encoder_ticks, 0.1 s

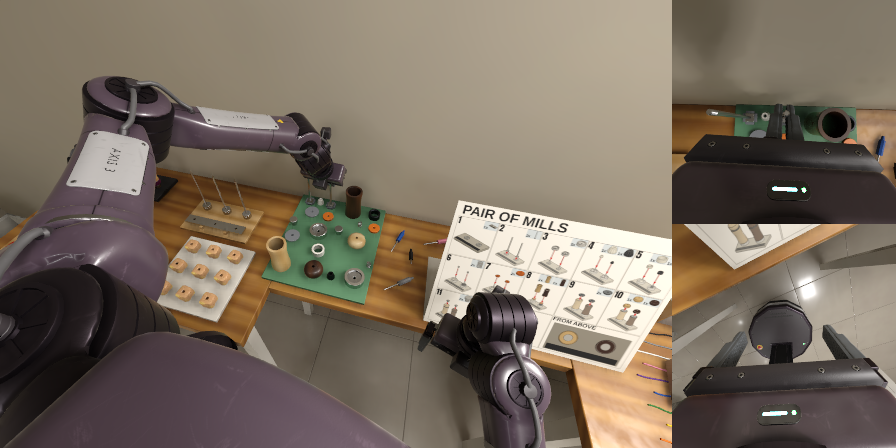R joints -2 1 -29 117 0 -115 29, 371 -57 90, 0 0 -100, 0 -100 0, 110. L joints 96 54 -123 79 -36 -13 -51, 656 414 111, 54 14 -83, 25 -97 0, 5. Torso joints 789. Base. Head 33 49. Camera 121 45 676, 54 36 -76, 55 -84 0
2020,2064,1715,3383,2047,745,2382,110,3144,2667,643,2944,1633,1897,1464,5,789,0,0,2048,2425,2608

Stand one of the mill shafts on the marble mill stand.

2020,2064,1715,3384,2047,745,2383,110,3161,2676,649,2956,1613,1897,1463,0,789,0,0,2048,2425,2608
